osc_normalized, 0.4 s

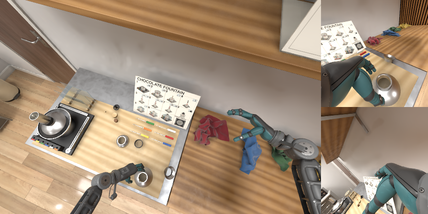R 357 -309 424, -1 94 -34, 100 1 1, 96, tips 15 -12 123, 21 106 124, 4 106 125, -13 107 122. L 140 139 91, -28 -26 -92, -70 72 0, 76, tips 15 -1 125, 24 -92 126, 6 -92 126, -10 -40 66. Base. Head 0 68. Camera 217 0 985, 37 0 -93, 0 -100 0

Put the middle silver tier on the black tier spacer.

[0.000, 0.000, 0.000, 0.000, 0.000, 0.000, -1.00, 0.000, 0.000, 0.000, 0.000, 0.000, 0.000, 0.000, 0.000, 0.000, 0.000, 0.000, 0.000, -0.075, -0.172, -0.017, 0.004, -0.010, -0.100, -0.58, 0.000, 0.000, 0.000, 0.000, 0.000, 0.000, 0.000, 0.000, 0.000, 0.000, 0.000, 0.000, 0.000, 0.000, 0.000, 0.000, 0.000]
